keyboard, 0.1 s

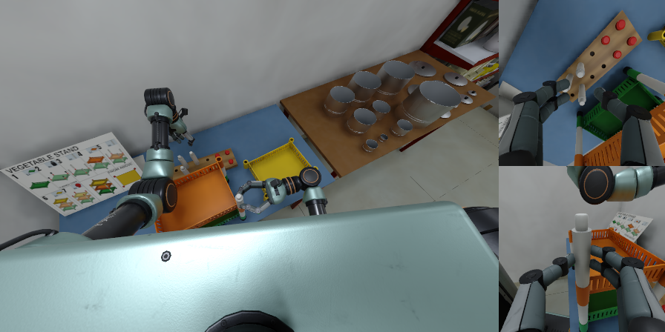R -23 552 147, -95 13 -27, -28 -3 96, 17, tips 0 -17 144, 12 18 146, -12 17 146. L -291 622 439, 0 100 0, 90 0 -44, 36, tips 0 27 145, 12 -26 146, -12 -26 147. Base. Camera 863, 0 89 45, 100 0 0

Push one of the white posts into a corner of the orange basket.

R> r1 s1 x15
